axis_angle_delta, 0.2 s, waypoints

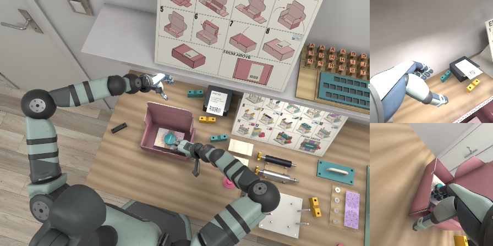R 438 -58 817, 2 5 -100, 17 98 5, 78, tips 13 -6 105, 18 84 105, 2 85 104, -10 85 102. L 606 74 1029, 0 -51 -86, -99 -14 8, 66, tips 13 0 104, 18 -78 105, 3 -78 105, -10 -79 102. Base. Camera 173 -190 1980, 32 15 -94, 38 -92 -1

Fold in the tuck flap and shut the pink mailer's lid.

right position: -0.3 -0.6 -1.3; rotation: -0.83 0.54 -0.12 3.1; gripper: 6.1; thumb: 0.0 0.0 0.0; index: 0.0 -0.2 0.0; middle: 0.3 -1.3 0.3; ring: 0.0 0.1 0.0
left position: -4.5 -3.3 -0.2; rotation: -0.79 -0.61 0.05 1.9; gripper: 6.6; thumb: 0.0 0.1 0.0; index: 0.0 0.1 0.0; middle: 0.0 0.0 0.0; ring: 0.0 0.1 0.0
base: 0.0 0.0 -0.1
